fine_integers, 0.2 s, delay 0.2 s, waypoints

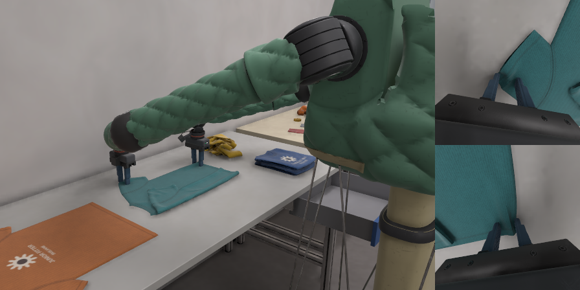R 857 -191 814, 0 0 -100, 100 0 0, 30. L 946 159 814, 0 0 -100, -100 -1 0, 34. Base. Camera -353 1113 1473, 61 -73 -31, -77 -64 0
85724,-19102,81416,22140,22248,-50,3020,94648,15942,81438,22278,-22127,59,3354,0,0,0

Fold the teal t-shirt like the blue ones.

84780,-19141,81052,22261,22204,-115,1611,93689,15902,81168,22178,-22207,54,1953,34,7,1
